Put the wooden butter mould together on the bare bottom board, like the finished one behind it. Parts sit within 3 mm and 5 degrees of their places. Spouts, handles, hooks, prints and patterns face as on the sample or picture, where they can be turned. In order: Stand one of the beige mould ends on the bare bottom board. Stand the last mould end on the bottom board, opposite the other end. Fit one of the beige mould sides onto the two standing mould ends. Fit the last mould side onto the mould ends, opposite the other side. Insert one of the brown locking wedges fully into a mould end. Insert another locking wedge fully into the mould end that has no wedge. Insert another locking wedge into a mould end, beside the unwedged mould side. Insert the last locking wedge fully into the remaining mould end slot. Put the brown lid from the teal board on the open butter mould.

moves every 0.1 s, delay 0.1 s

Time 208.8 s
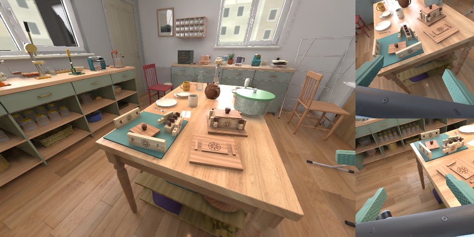C530 R555537271424540552555497583110e636577218 L437521282548551571561539431110e356548242 E511529

hold
R500497500e502495497 L500497500
R500491499e504485491 L500491499e500491498
R500483498e504476488 L500483498e500484497
R500477499e504470488 L500477499501500500500e499477496
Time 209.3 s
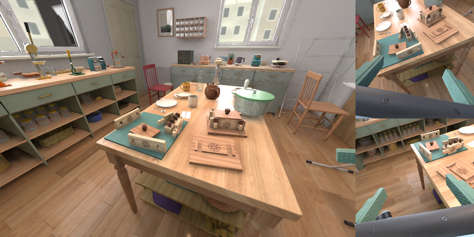C530 R555536271424540552555497583110e637577218 L437520283548551571561539431110e356549242 E511529

R500474500501500500500e504466490 L500473500e499473493
R500476500e503470493 L500476500e498474493
R500479500500500500500e502475495 L500479500e499478494
R500482501e501478495 L500482500e499481496
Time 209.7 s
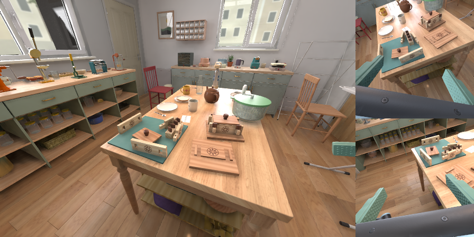C530 R556535274424539552555497583110e639573216 L438519286548550572561540431110e356547242 E511529

R500482501e501479495 L500483500e499481497
R500482500e501478495 L500482501e499481497
R500483500e501478495 L500482501e499481497
R500486501e501481493 L500485501e500484499
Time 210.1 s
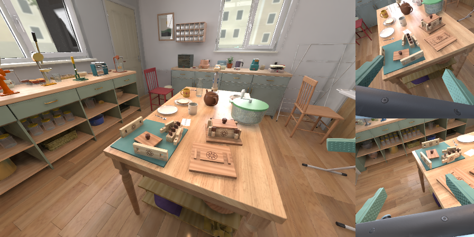C530 R556535276424539552555497583110e640571216 L438519288548550572561539431110e356546243 E511529

R501492501499500500500e501486491 L500492501499500500500e501492503
Re501493494 Le501498503
R500501501
L500500500
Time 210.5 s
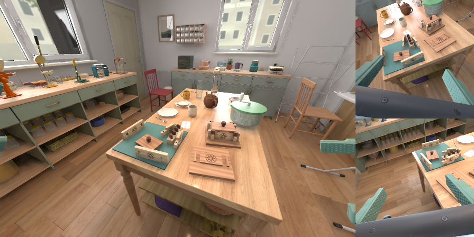C530 R557538278424540552555498583110e641570215 L438522290548551571561539431110e357547244 E511529

hold
hold
E509501
E532504
E564508
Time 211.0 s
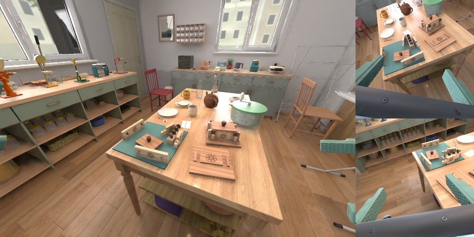C530 R557537277425540552556498583110e641570214 L439521290549551571561539430110e357547245 E511530

E597512
E623515
E637517
E637517
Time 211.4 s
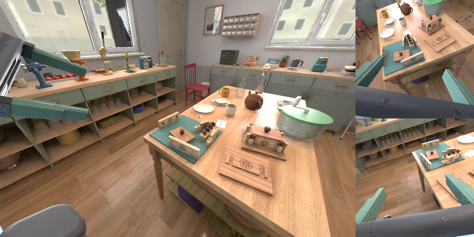C533 R571536255448540575581498558110e628569167 L465520309571551549533539414110e373546295 E531532

E623516
E596512
E561508
hold
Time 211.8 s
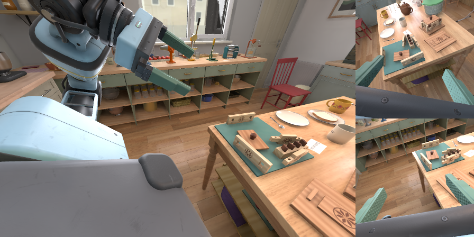C537 R576535216495540592600498507110e577567110 L513519317586551505482539409110e428545354 E563536

hold
hold
hold
hold
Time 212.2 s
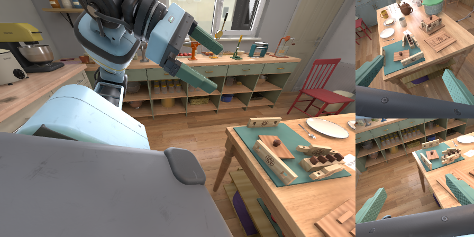C537 R574534208505540592600498496110e565567103 L523518315586551496473539412110e441544361 E569537

hold
L499504507500498500460
L498509515499496501460
L496515526498494502460
L495520535497491502460
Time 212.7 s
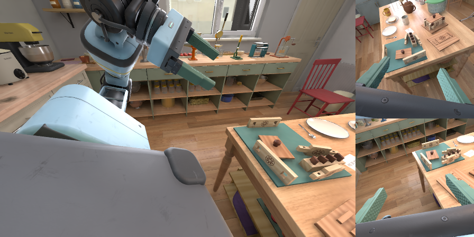C537 R574534208505540592600498496110e565567103 L522521320586551499476538411082e444549362 E569537

L494524541497489502460e517546496
L494526544497488503468e501543492
L493527545496488503500e488538488
L492526544496488502500e481531485
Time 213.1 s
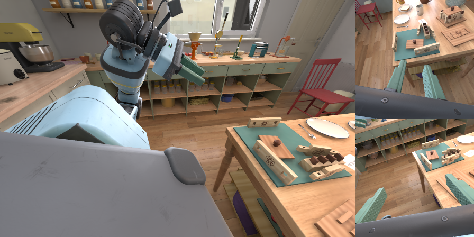C537 R574534208505540592600498496110e564567103 L519532338584554509490532406028e451568360 E569537

L492524542497489502500e478525485
L494522537498490502500e480518487
L496516528498492501500e481511490
L497510518499495500500e483504492
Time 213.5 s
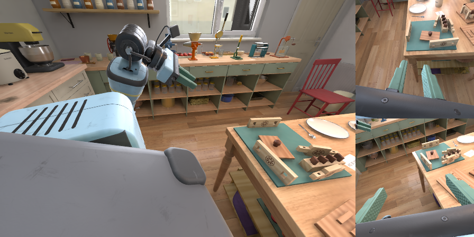C537 R574534208505540592600498496110e565567103 L517542355580557519503527404028e443580354 E569537

L498504508
L499501502500499500500
R500500500
hold
hold
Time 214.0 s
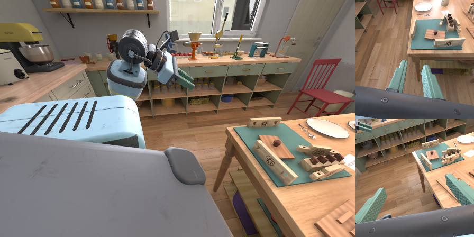C537 R574534208505540592600498496110e565567103 L516543358579557521507527404028e439582352 E569537

B499501495
B498503487
L500500500 B496505477
B495507468
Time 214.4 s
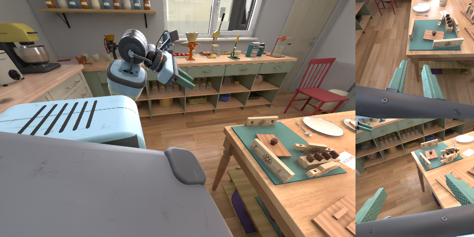C537 R574535208505540592600498496110e566567104 L516543358579557521507527404028e438582351 E569537

B494509460
B492511452
B491513445
B490514438
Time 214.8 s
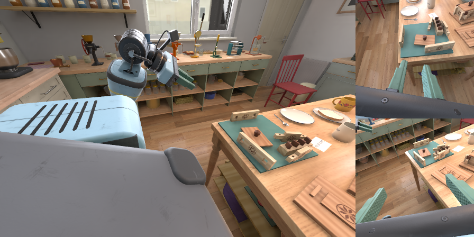C537 R574535208505540592600498496110e568567105 L516543358579557521507527404028e437581351 E569537

B490515432
B489516428
B488517425
B488518422
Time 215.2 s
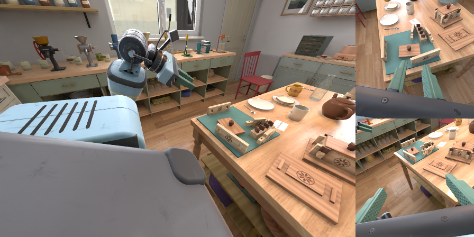C537 R574534208505540592600498496110e569567105 L516543358579557521507527404028e436581350 E569537

B488519420
B488518420
B488518421
B488518422
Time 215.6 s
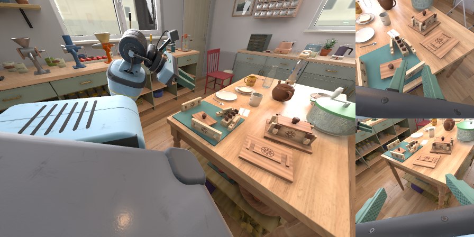C537 R574534208505540592600498496110e569567105 L516543358579557521507527404028e436581350 E569537

B489517425
B489516430
B490515435
B491513441
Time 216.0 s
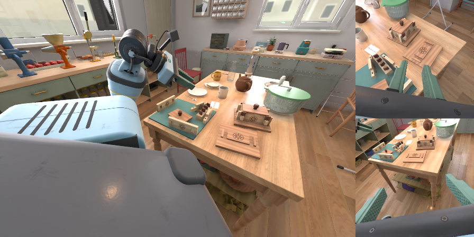C537 R574534208505540592600498496110e568567105 L516543358579557521507527404028e436581350 E569537

B492512447
B493510454
B494508463
B495506472
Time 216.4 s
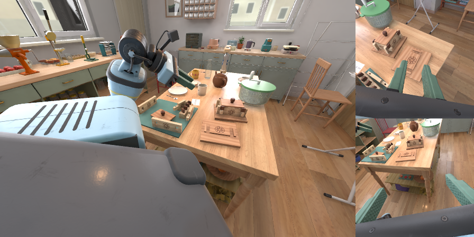C537 R574534208505540592600497496110e567567104 L516543358579557521507527404028e438581351 E569537

B497504480
B498502489
hold
hold
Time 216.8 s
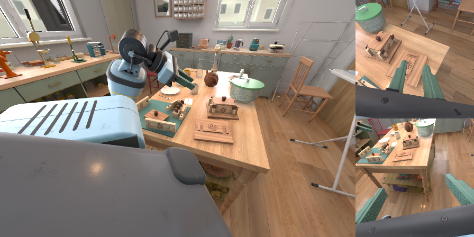C537 R574534208505540592600498496110e565567103 L516543358579557521507527404028e439581352 E569537

hold
hold
L498505508499498500500
L496510517498495500500
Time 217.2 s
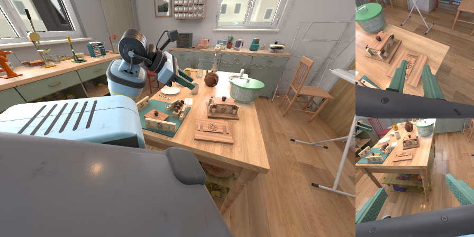C537 R574534208505540592600498496110e565567103 L516544358579557522507527404028e439582352 E569537

L494517529497492501500
L492523539497490501500
L491527545496489500500
L490528547496488500500
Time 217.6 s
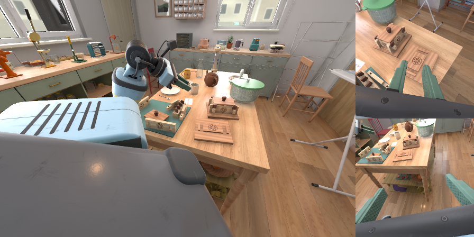C537 R574534208505540592600498496110e565567103 L513552372576558529519522404028e438587348 E569537

L489528548496487500500
L489528548496487500500
L490528547496487499500
L490528547496487499500
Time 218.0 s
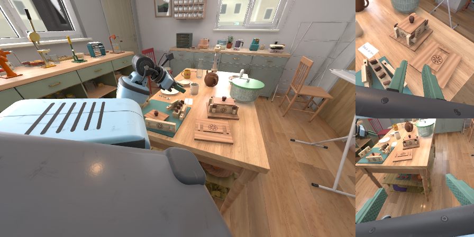C537 R574534208505540592600498496110e565567103 L508564393570560538537516408028e436593343 E569537

L489528548496487499500
L489527548497487498500
L490527547497487498500e507503501
L490527547497487498500e509501503
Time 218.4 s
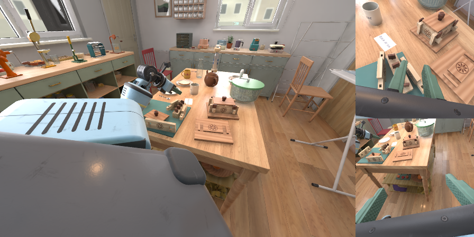C537 R574534208505540592600498496110e565567103 L503577414563561547554509416028e436595342 E569537

L491528547497488497500e509499505
L490528546497488497500e509497506
L491526542498488497500e510497506
L493524536499490498500
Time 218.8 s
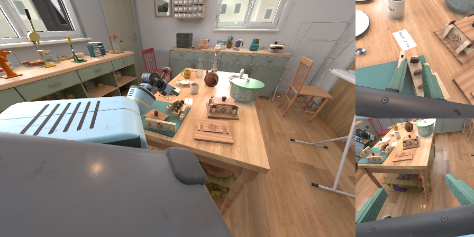C537 R574534208505540592600498496110e565567103 L499589435556562555568503427028e440595344 E569537

L495520525499493498500
L497514514499496499500
L499507506
hold
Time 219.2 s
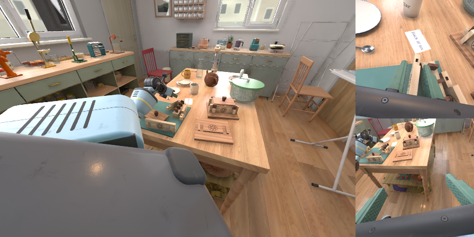C537 R574535208505540592600498496110e565567103 L497598444552562558575500433028e443594346 E569537

hold
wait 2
L502507497
L504515494
L504520495500501499500
